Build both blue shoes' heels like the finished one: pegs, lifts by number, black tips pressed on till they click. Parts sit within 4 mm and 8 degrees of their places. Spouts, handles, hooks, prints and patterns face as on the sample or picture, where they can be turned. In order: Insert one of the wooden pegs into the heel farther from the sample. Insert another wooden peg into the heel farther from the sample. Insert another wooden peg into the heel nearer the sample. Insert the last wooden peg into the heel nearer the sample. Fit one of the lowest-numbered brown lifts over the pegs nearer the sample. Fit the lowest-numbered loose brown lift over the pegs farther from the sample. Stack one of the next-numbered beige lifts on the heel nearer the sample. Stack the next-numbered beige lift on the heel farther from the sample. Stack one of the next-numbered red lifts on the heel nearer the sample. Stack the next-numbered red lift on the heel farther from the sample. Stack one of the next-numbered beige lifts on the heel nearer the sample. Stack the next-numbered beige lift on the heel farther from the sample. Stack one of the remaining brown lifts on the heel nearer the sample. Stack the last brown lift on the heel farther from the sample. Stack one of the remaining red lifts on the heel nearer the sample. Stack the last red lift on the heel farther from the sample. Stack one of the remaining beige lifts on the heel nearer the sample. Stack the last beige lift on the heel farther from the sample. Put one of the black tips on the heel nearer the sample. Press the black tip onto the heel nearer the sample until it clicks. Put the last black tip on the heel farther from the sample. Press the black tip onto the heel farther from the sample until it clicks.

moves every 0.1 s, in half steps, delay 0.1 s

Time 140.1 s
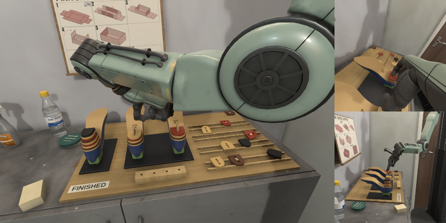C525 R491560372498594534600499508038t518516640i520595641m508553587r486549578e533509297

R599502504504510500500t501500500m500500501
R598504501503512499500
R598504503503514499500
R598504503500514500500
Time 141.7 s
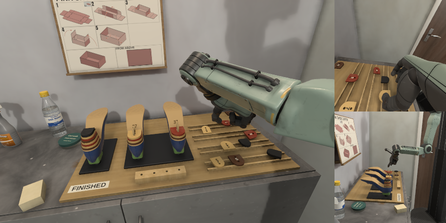C525 R555571376508593537598501478039t520516641i520597642m508552589r486548579e563519284

R500502500
R500510500
R500524500e499518502
R500538500e499536502
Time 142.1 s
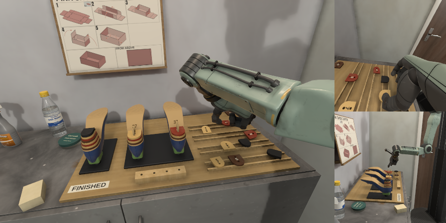C525 R555572376508593537598501478039t520516641i520597642m508552589r486548579e563519284

R500550500e499544502
R500550500e499542502
R500542500e499540502
R500536500e499540502
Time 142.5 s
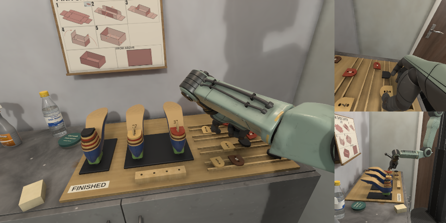C525 R555583376508593537597501478039t520516641i520597642m508552589r486548579e563528284

R500536500e499540502
R500534500e499540502
R500524500e499536502
hold
